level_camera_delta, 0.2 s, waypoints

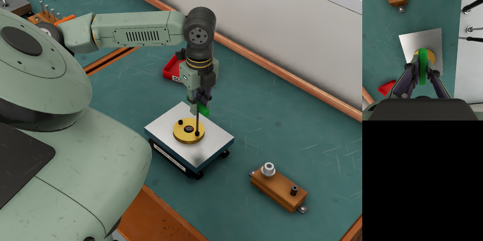R 39 811 833, 0 100 -1, -82 0 -58, 14. Base. Camera 1006, 0 72 69, 100 1 0

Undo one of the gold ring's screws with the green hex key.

R500492500500448501486 B500500500
